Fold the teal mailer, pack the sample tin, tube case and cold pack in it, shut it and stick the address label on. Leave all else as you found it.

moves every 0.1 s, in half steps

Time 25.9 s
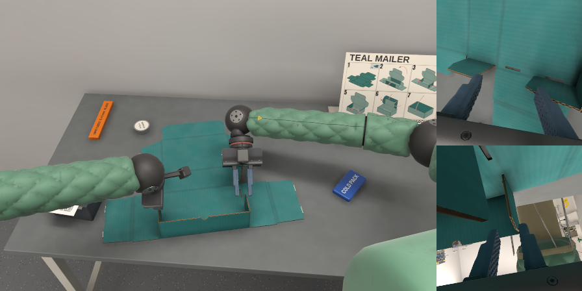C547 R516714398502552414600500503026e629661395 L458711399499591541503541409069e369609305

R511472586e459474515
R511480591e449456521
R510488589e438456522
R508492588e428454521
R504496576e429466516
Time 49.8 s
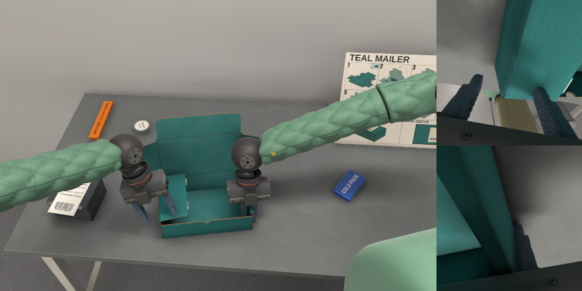C547 R520731389504595469599499511014e632624402 L461712382528594481596474510068e369614305

L532532501484504508488e539512570
L516532502485502514500e537506564
L508542497487502520487e539512563
L501540497490502521500e538508559
L502544496493502522490
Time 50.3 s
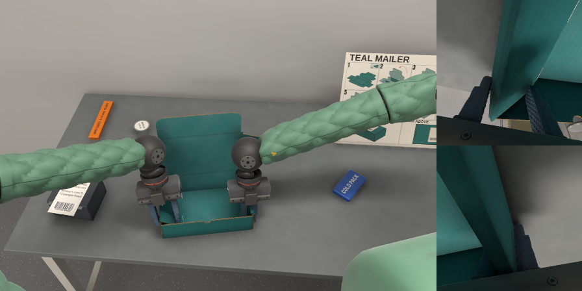C547 R521731389504595469599499511015e633624402 L465721382516593468599487511045e377614320

L495536496495500518486
L492526496498500511484
L490512495501500504500
L487506494500500500490
L485504495501500497490
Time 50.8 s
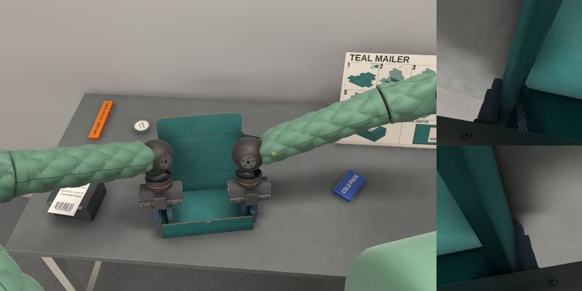C547 R521731389504595469599499511015e632624402 L462727382503593464599500510018e380614324

L491502497502500499491
hold
L498500497500500500495
hold
L501498497
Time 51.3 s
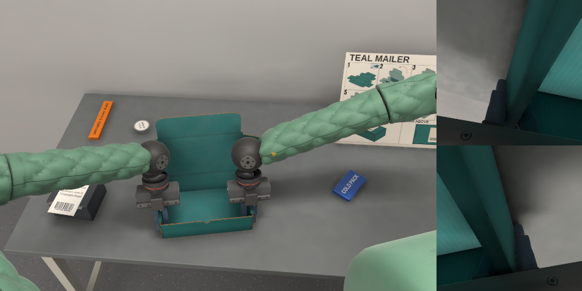C547 R520731389504595469599500511014e632624402 L460727382504593464599499510009e379615323

hold
hold
L501506497
L502520496
L504530495497500499500
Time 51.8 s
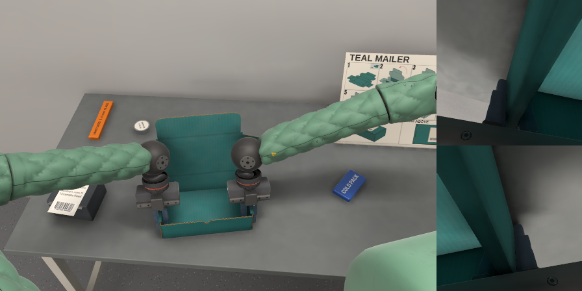C547 R520731389504595469599500511014e632624402 L460728382504593464599500510009e379615323

L503536493494500499500
L503534491492500498503e518526524
L504536488489500498497e518526524
L504534488486500497494
L501530487484500498496
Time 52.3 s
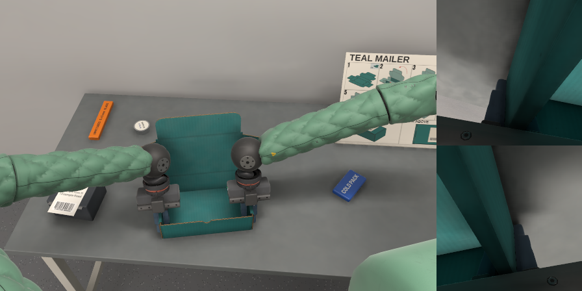C547 R520731389504595469599500511014e632625402 L460730382504593463599500510010e380616325

L503530486484500498497
hold
hold
hold
hold
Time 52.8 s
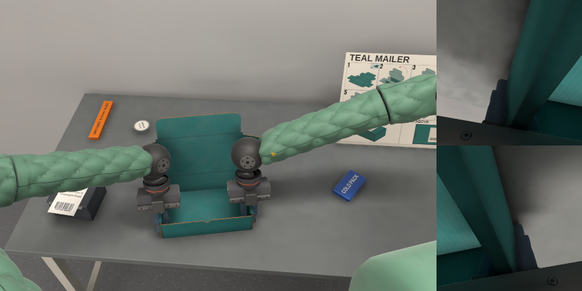C547 R520731389504595469599500511014e632625402 L460731382504593464599500510009e381616325

hold
hold
R502506496496500501516 L504528488484500498521
hold
hold
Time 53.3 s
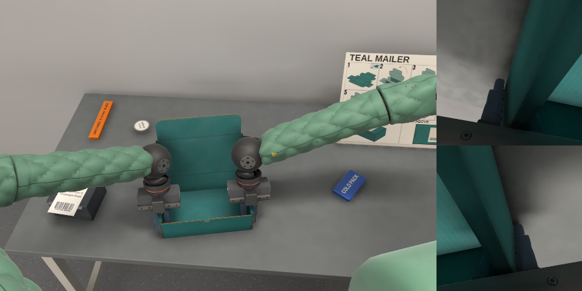C547 R520731389504595469599500511015e632625402 L460731382503593464599500510015e380616325

L503528486482500498500
R504506495494500499500
R506500494492500498500 L501530483478500500500
R507492493488500500500 L502532482476500499500
R504472499
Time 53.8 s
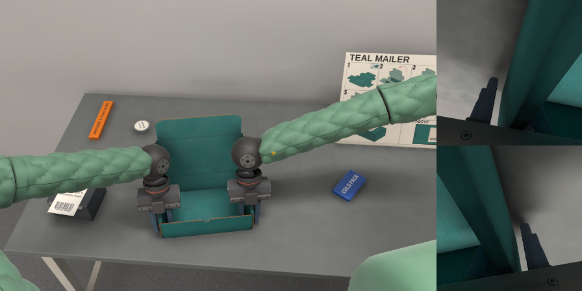C547 R521731388504594466599500511030e633625402 L461731382505594465599499511030e380617324

R503450508 L501530483
R502420513e507460500 L500514488487502502500
R503404512 L498496494495502503500e509498511
R504414507 L499472498494500502500
R511432502 L501444502
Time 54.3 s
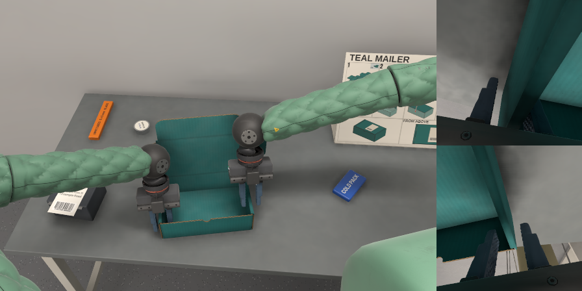C547 R521714391504593464599500510030e637614401 L460730383504595468599499511030e379615323

R527458501500502500500 L502418506
R540470510502504499500 L502398511e503458501
R548482514503510498500 L501390509498502501500e503450498
R549492516506514498500 L501390504e500456493
R550496518506516498500 L499390506500500500500e498460489
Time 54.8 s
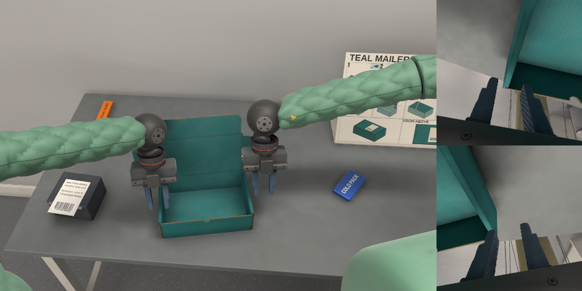C547 R530705394502594466600499504030e647610398 L460704385504594465599500510030e378603319

R550498518506516498500 L498390508503500501500e498460489
R551502516508516497500 L498388511506500501500e501458490
R549502516508516497540 L499390510506500501500e504458492
R551500516506516498540 L499392510506500501500e504460492
R551500516506516498540 L498392516506500501540e507462496
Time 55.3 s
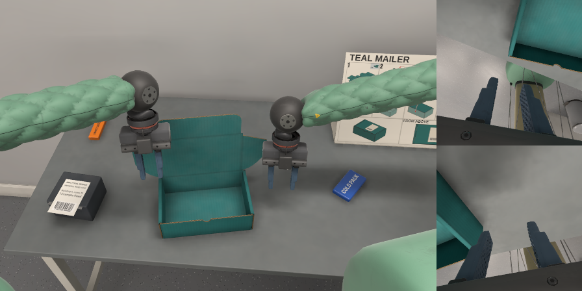C547 R543706399499596472599498489057e660607393 L459675388503595469599500510030e376591313

R550500518508516497533 L496394527507500500540e510464501
R550500518507516496500 L490406540508500502540e514472510
R550500518507514496500 L482428564508500502540e523478528
R551502516506516498500 L476452587506500501537e532486546
R551502516506516498500 L474476603507500500500e538500559
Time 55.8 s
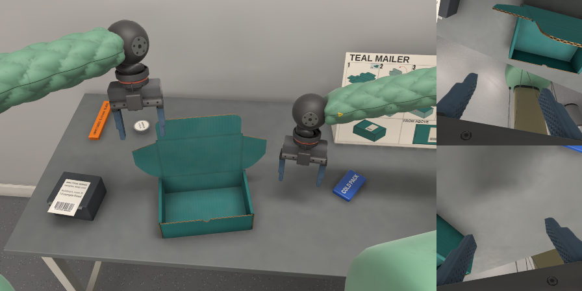C547 R555706404499597477597496476090e671605388 L456655399503597475599500510080e379582314

R553502518508516497500 L472492607508500502500e541508562
R550500518508516497500 L471502605508500502500e543514565
R549498516508516497500 L471508602508500502500e546516566
R550496515508516497500 L471522602508500502500e548524569
R550498515508516497500 L472534600511500502500e548532569
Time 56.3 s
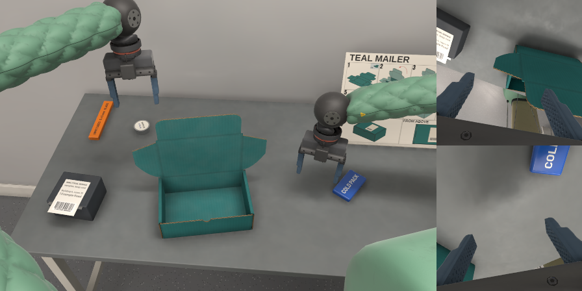C547 R569706409497599485592496461090e682604381 L447655430503598481599499510088e388584327

R551500516506516498500 L473554594511500502500e547540567
R550502518506516498500 L474568584508500502500e547548565
R547500517508516497500 L477576577508500502500e547556565
R549498516508516497500 L479580574510500501500e547558560
R549496516508516497500 L478580572510500501500
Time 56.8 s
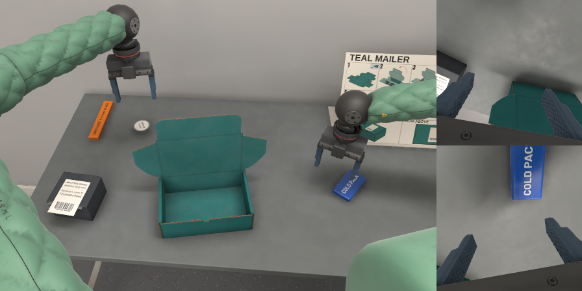C547 R582707414497600491585498447090e693604374 L441672453502599488599499510088e397594341

R550500515507516496500 L477580570511500502500
R550502515507516496500 L479582574509500503500
R549506516506516498500 L477582575508500502500e570574567
R543510515506514498500 L479582574510500501500e573576564
R540514514506514498500e499508498 L478584572510500501500e579580563
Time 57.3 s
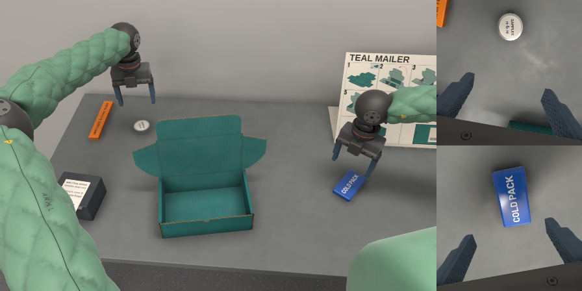C547 R595709419499600497576499435090e701605367 L436693473501600495599500511088e410608353

R527518509505510497500e503512501 L480586564508500502500e583584561
R518520505e494516506 L481586555508500502500
R507522500e489514512 L487576535
R502516499 L493560514
R498504497 L497530502
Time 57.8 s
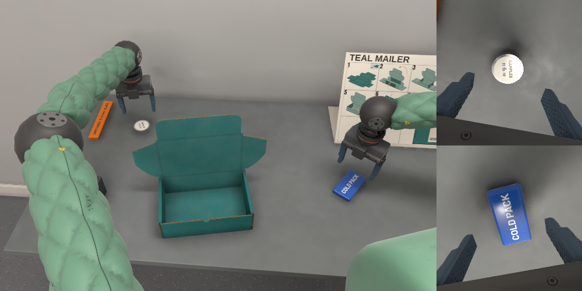C547 R600714421500600499573500432090e702607365 L432713486501600500599500511088e423624362

L499512496
R498496497
hold
R499502498 L499504496
R499524496 L499526496
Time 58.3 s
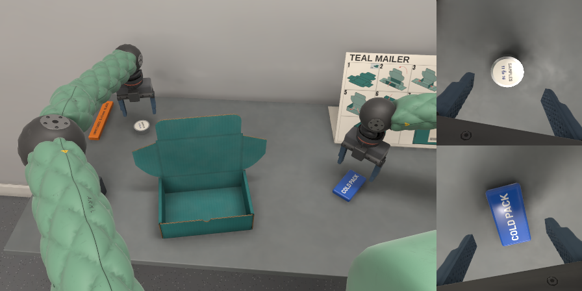C547 R600715420500600499573500432090e702608366 L432715486500600500599500511088e423625362

R497548492 L498548497
R498562489500498500500 L497564495e556562523
R497564492 L497562495e559558524
R499552496 L499550496
R499540496 L501538494
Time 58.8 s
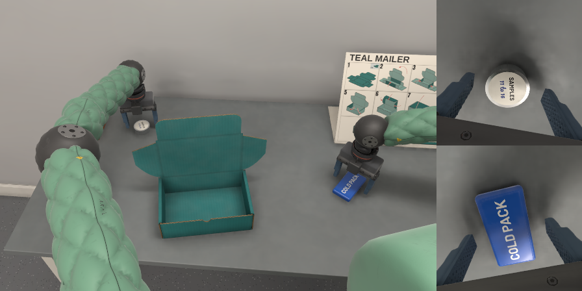C547 R600730419500600499574500433090e699613369 L432730486500600500599500511088e428634364

R499520496 L498518494
hold
hold
R499496498500500500464 L499496496500500500464
hold
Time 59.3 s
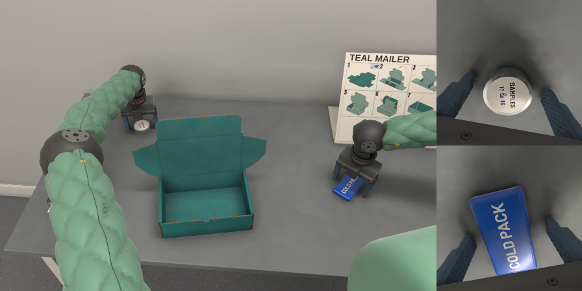C547 R600733419500600499574500433090e699615370 L432733486500600500599500511088e429636364

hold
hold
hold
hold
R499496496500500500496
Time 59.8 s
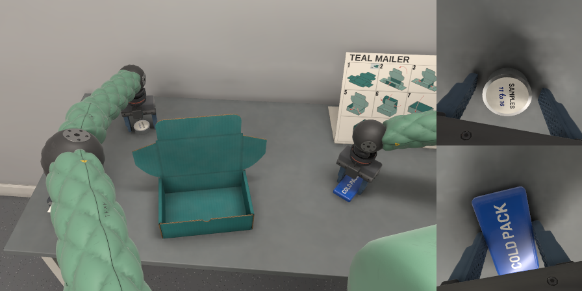C547 R600733419500600499574500433058e699615370 L432733486500600500599500511069e429636364

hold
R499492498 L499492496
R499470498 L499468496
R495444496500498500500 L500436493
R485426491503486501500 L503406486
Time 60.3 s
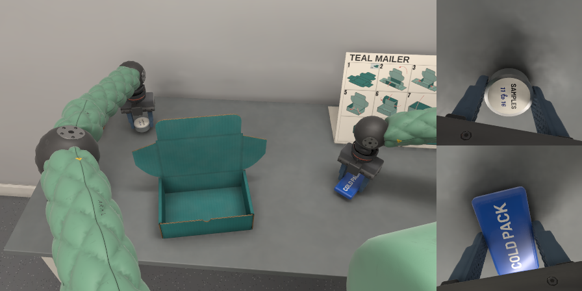C547 R600728419499600499574500433058e700613368 L432727486500600500599500511055e426632363

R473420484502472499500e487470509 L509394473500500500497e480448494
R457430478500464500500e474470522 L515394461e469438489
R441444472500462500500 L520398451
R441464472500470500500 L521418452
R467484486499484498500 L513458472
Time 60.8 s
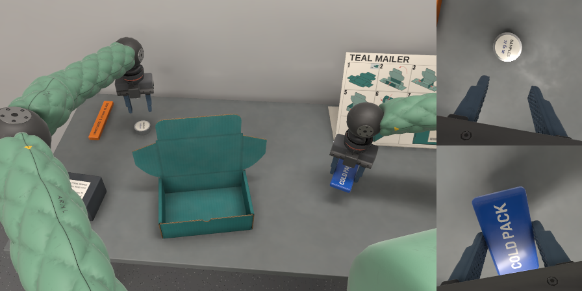C547 R588713414500600500590500456058e697606371 L436702476500600500599500511052e411613355

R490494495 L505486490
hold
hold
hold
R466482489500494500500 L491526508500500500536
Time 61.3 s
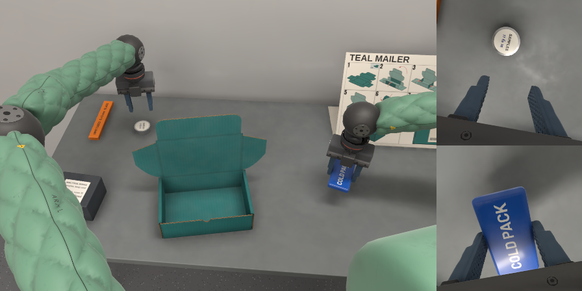C547 R587712413500600499591500459058e696606371 L437701475500600500599500511052e410612354

R433470482500486500500 L482558524
R408462479502482499500e422484556 L479582533
R398460479500480500500e417480556 L478584536
R390454474500478500500e409478558 L486586526
R394456474500478500500e408484553 L492580513503500501500
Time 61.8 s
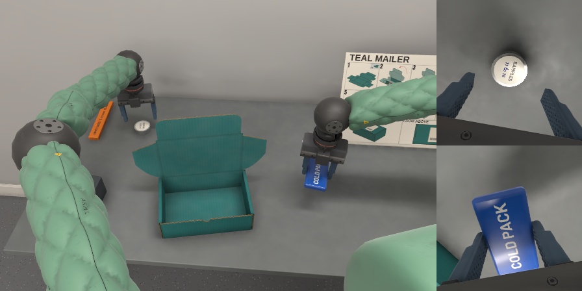C547 R565704409500600499596499474058e679600383 L432721484500600499599500511088e422628361

R390458471501478502500e403486552 L497568502
R390468471501480502500e394492550 L498550497503500501463
R386482472500480500500e385502551 L499528496
R387496474500478500500e385510547 L499502496
R386508472501478502500e380516543 L501468497
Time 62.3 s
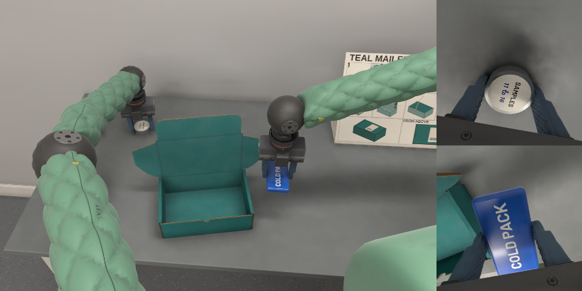C547 R536698402501600500600499493058e653597395 L432732484500600500599500511055e425635362

R389514472501478502500e381522537 L501436494
R390516471501478502500e385528532 L506408487
R391518476501480502500e382532527 L510392475500500500494
R406524492500488500500e399536521 L516392463
R428534507e419542515 L524398453
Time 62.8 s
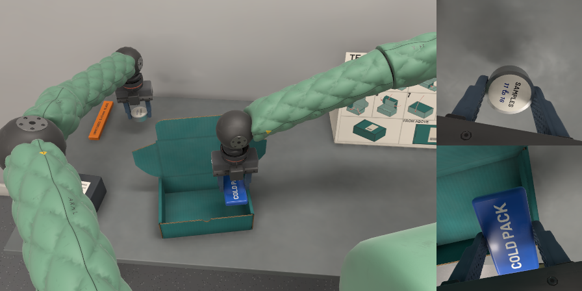C547 R507703397501600500599499510058e624601402 L433711480500600501599500511055e415620357

R458554513e444552510 L529402443e467444479
R489572512501500502500e471558507 L532408439e470450476
R502588511e480566506 L533404438e472452475
R504590509e478568503 L533406438e475460476
R503580505e479562504 L532406436e477456472
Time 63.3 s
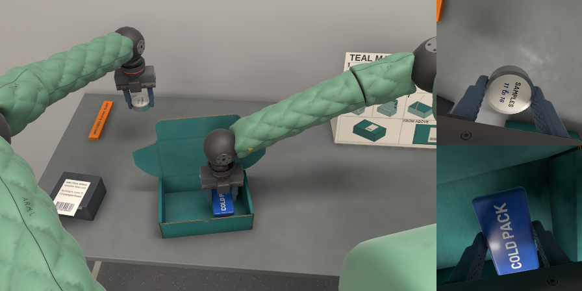C547 R501723400500600500599500511058e615613404 L441687465500600501599500511055e401601346

R501558502501500502512 L531410434
R502528499 L532406436
L532408436e486464478
R503498498 L534406435e489462479
L534410435e490464478
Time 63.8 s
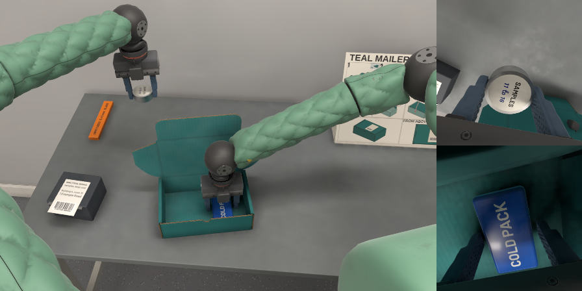C547 R501731400500600500599500511070e614618404 L448664448500600501599500511055e393588334

L537416428e489468476
R502492499 L539428422e488470474
R502466496 L545444411
R503434493 L547464407
R508406490 L550480401e484492475
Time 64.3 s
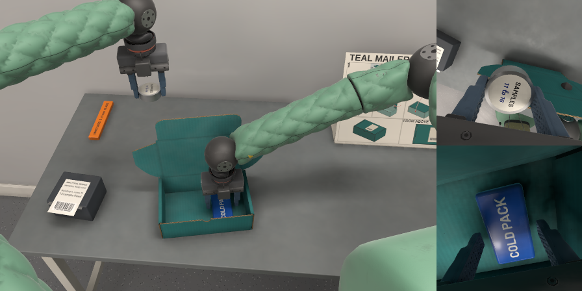C547 R501725400500600500599500511070e616615404 L459648427500600501599500511055e386579323

R517396486 L551490399e485494477
R540398484 L554496396e486498478
R562412481 L551504399e486504483
R582430482 L548524406e489514490
R593444482 L542548418e492520498
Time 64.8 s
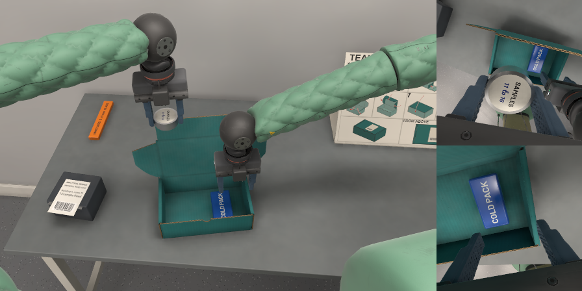C547 R513702396499600500599501511070e631600401 L471649401500600501599500511055e381577314

R601452479 L532578439e494534509
R599454480 L519594464e499542520
R599456480 L510606479e500552526
R599454480 L507608486e506552532
R598456479 L507606486e510552534
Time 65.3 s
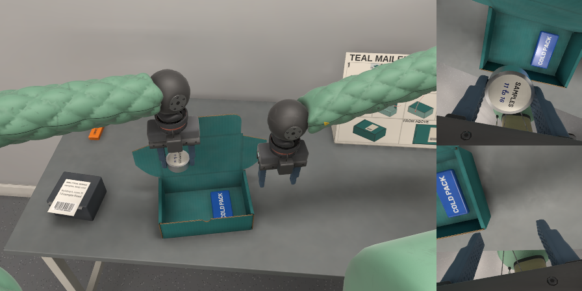C547 R539690391499600500599501511070e658592392 L475674392500600500599499511055e379586316

R597458480 L507606486e510554534
R580464483 L508606490e510554534
R559472488 L506604498e515554538
R532484494 L502590513
L498566523
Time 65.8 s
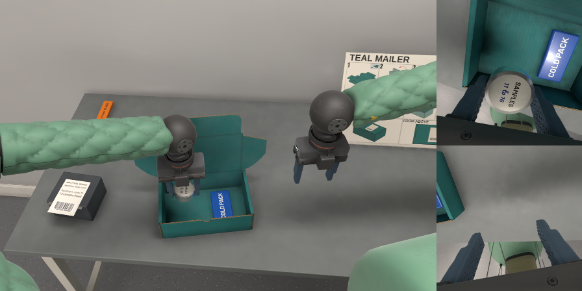C547 R557682387499600500599501511070e678590382 L477702391500600500599500511055e381599323

R499498498 L498532518
hold
hold
hold
hold
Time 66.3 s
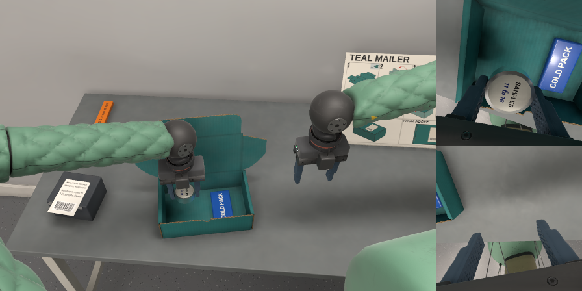C547 R557682387500600500599500511070e678590381 L477706394500600500599500511055e382601325

hold
hold
L499498498
hold
hold
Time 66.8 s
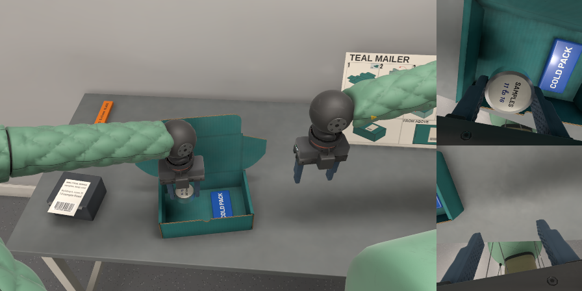C547 R557682388500600500599500511070e678590382 L476706394500600500599500511055e382602325

hold
hold
L499532506
L498568511e521538532
L498592511e523552535
L498592511500502500500e521556532
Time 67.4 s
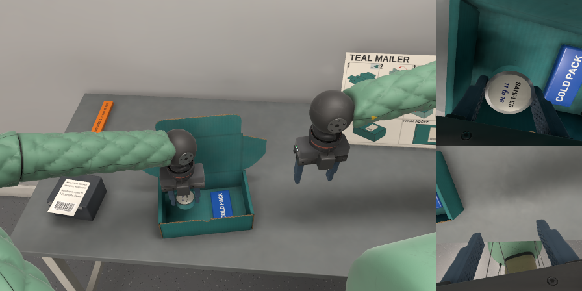C547 R557682388500600500599500511070e678590382 L476718396500600500599500511055e384607329

L498578504e516548525
L498556501503500501513
L500528500
L501508497500500500500
hold
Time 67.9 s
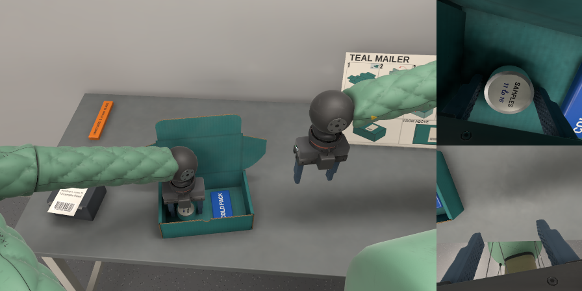C547 R557682387500600500599500511070e678590382 L476732397500600500599500510068e386614332

L501492497
L501464494
L502430492e495468492
L501402487e489450483
L501388487e490448481
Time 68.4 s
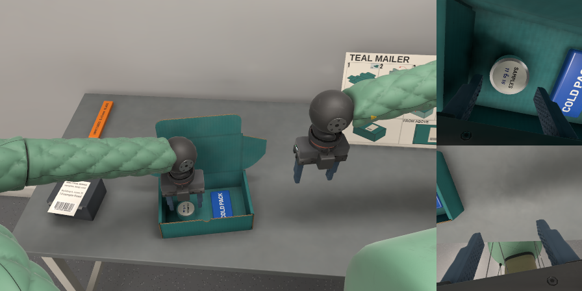C547 R557682388500600500599500511070e678589382 L476720396500600500599500510068e384607329

L501384490503502501500e486452475
L501384494506502501500e489452476
L499382498507502500500e491450475
L500384500507504500500e495450477
L500384500507504500500
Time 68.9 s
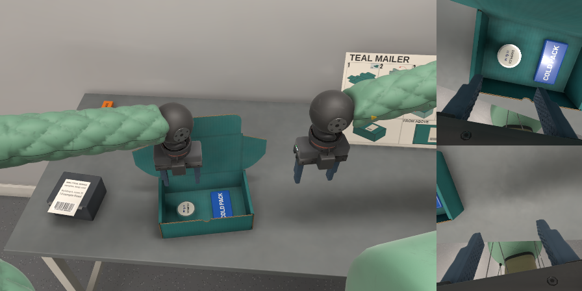C547 R557682388500600500599500511070e678590382 L476689395500600505600499508068e380593320

L498382501507502500500
L498386504507502500500e498458479
L494388509507504500500e500458481
L477396527508504502500e497468481
L456416546507502500500e497484485
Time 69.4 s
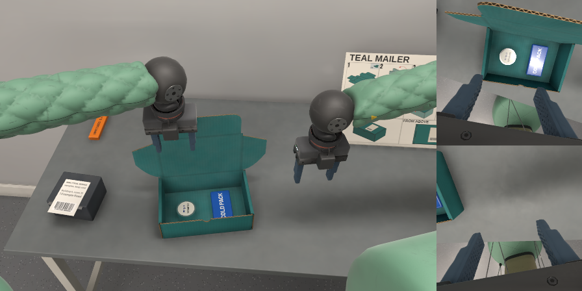C547 R557682387500600500599500511070e678590382 L473660398500599513600499505068e377581311

L438446567507502500500e498496494
L426472580507504500500e496512501
L422494582508504502500e498520508
L421498583510502501500e500520512
L422498585510502501500e504520517
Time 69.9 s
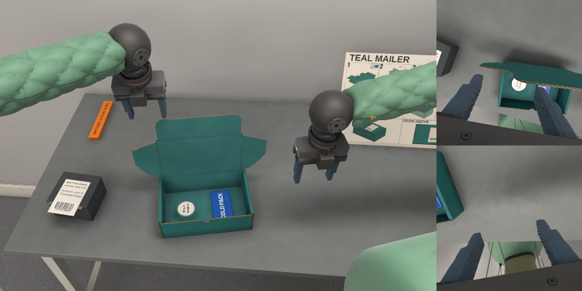C547 R557682388500600500599500511070e678590382 L455653418501598519600499502068e376583309

L422498585510502501500e507518522
L424510581510502501500e509526528
L424520581510504501500e509532532
L429536578508504502500e514536539
L432550575508502502500e516540542
